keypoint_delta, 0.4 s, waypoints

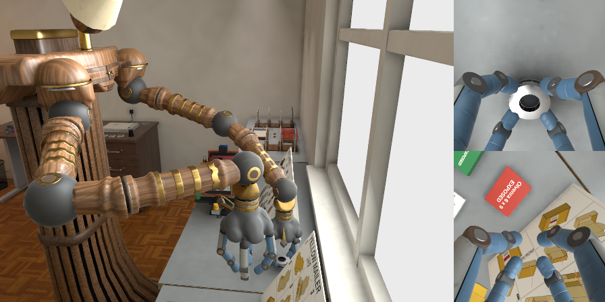R 40 596 740, 0 100 0, 99 0 -15, 36, tips 0 -28 179, 28 0 179, 0 28 179, -28 0 179. L 186 807 1043, 0 100 0, -80 0 -60, 48, tips 0 34 178, 33 0 178, 0 -34 178, -34 0 178. Base. Camera 835, -1 34 94, 100 2 0

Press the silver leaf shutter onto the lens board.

R500500500t500500500i501500500m500500500r500500500 L459405562517497485493501468t500473485i464500478m500535479r538501478 B500500500
